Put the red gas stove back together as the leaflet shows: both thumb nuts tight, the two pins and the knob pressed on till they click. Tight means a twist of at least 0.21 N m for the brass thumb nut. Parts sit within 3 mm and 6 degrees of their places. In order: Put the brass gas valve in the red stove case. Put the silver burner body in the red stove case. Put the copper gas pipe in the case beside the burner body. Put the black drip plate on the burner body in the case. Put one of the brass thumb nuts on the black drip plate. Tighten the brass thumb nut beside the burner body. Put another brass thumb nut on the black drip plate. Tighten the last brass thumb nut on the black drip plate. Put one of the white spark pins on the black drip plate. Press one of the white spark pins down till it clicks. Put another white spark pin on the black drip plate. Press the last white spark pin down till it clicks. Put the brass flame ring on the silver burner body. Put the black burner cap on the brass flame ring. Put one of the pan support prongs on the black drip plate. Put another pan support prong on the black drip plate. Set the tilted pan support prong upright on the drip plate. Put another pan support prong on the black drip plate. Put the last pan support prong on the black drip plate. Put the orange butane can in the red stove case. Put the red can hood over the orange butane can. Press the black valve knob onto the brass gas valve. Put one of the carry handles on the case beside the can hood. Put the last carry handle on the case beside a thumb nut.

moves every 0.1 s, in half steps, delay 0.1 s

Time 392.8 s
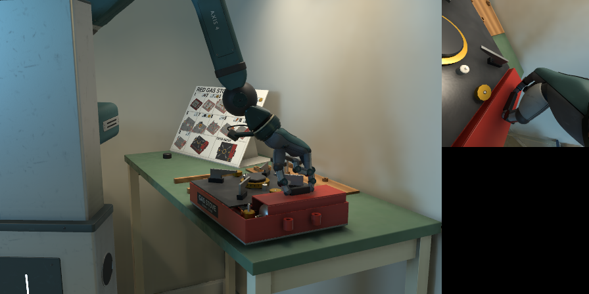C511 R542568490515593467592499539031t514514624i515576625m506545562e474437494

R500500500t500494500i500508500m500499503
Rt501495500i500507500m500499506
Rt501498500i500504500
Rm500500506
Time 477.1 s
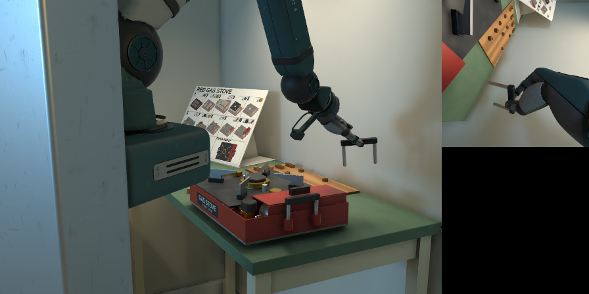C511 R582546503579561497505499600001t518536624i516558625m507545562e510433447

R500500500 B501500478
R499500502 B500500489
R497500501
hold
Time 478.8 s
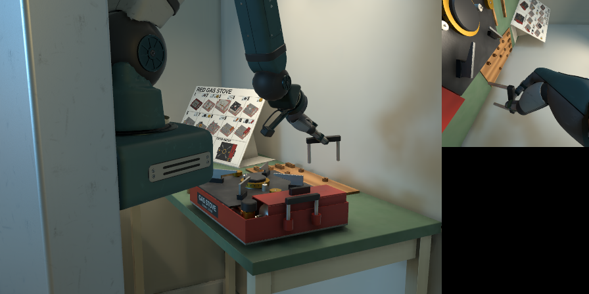C511 R555546518575565512487496599001t517536625i516558625m507545562e498430453

R411500560501480504500t499511497
R411500560501480504500
R411498560501480504500
R412498558501482504500
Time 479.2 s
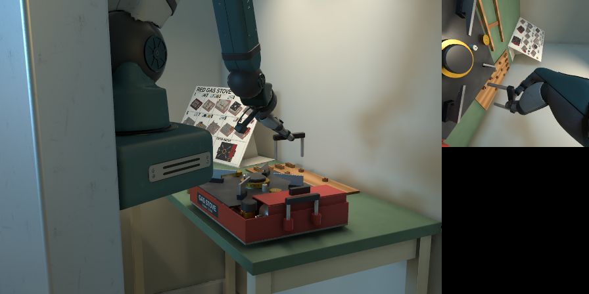C511 R538546529571567522474496597001t516536625i516558625m507545562e492430456

R412500558500482506500
R411502560501482504500
R414512558501482504500
R420528554499484504500
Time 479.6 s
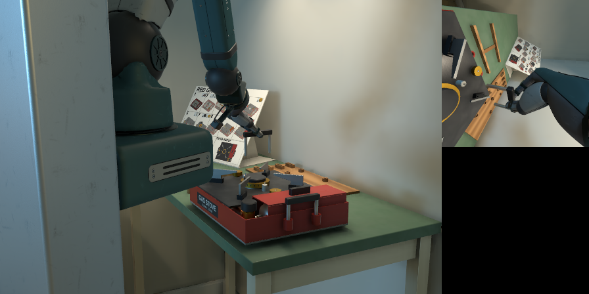C511 R517546544565569532460495591001t515536625i516558625m507545562e483431462

R437552540499488504500
R458570526501492503500
R477566514t502511496
R490550505
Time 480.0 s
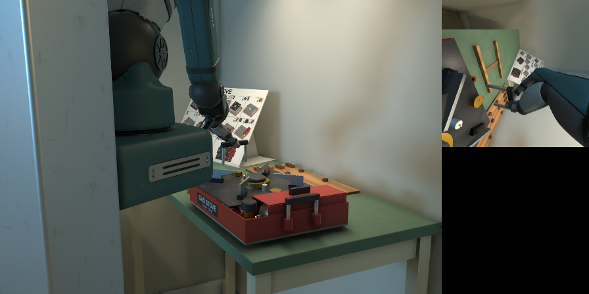C511 R506558551561571537453494588001t515536625i516558625m507545562e482441473

R496524501
R498506499
hold
hold
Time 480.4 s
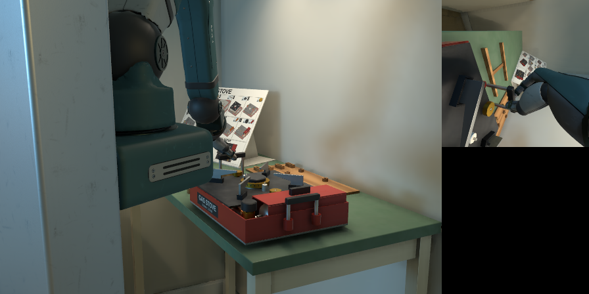C511 R505563552560571537453494588001t516536624i516558625m507545562e482444475

hold
hold
R500500500
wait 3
R506502502494504506500
R511506506488508511500
R509510505489506509500
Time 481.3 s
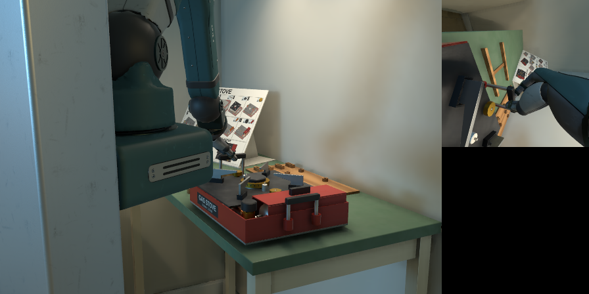C511 R506564552559573534455495589001t516536624i516558625m507545562e482443474

R504516501494504506500
R502510501497502503500
hold
hold
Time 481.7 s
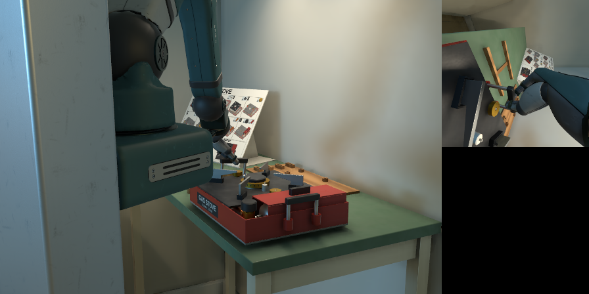C511 R507566552557577529457498590001t516536624i516558625m507545562e483444475

hold
R500510500
R500518500
R500520500
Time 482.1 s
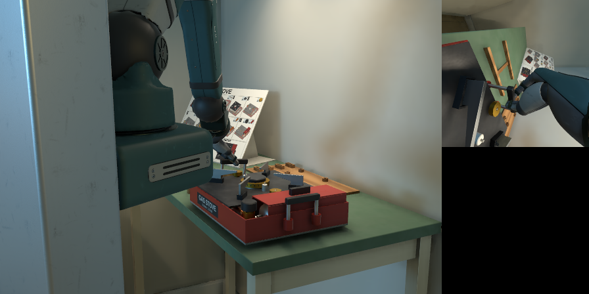C511 R507568552557577529457498590001t516536624i516558625m507545562e483446476

R500516500
R501512498
hold
hold
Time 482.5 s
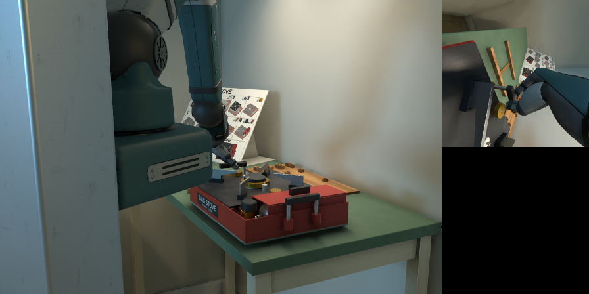C511 R506570552557577529457497590000t516536624i516558625m507545562e483447477

hold
Rt501508498i501493498
Rt500503499i500497499
Rt500499500i500501500
Rt500497500i500503500
Rt500494500i500504500
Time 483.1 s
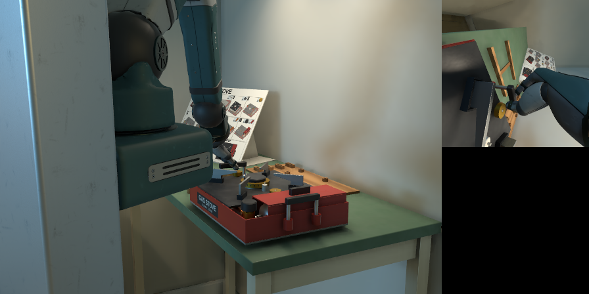C511 R507570552557577529457497590002t516536624i516560625m507545562e483447477

Rt500492500i499505500m500499505
Rt500491501i499505500m500499504
Rt500491501i499502500m500499508
Rt501491501m500500505
